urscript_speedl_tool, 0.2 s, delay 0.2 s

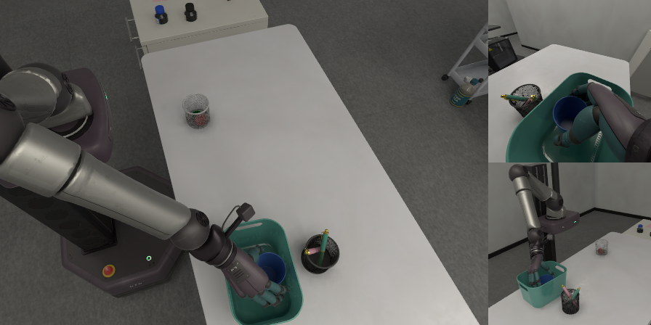R 73 759 157, 49 83 26, 48 0 -88, 85, tips 15 -3 124, 21 97 126, 4 96 125, -12 97 121, -27 92 108. Camera 1574, 1 87 50, 100 -2 0

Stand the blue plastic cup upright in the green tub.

speedl(in_tool([0.067, -0.004, -0.159, 0.00, 0.00, 0.00]), a=5)
rq_move(29)
set_thumb([0.000, 0.000, 0.000])
set_index([0.000, 0.000, 0.000])
set_middle([0.000, 0.000, 0.000])
set_ring([0.000, 0.000, 0.000])
set_little([0.000, 0.000, 0.000])
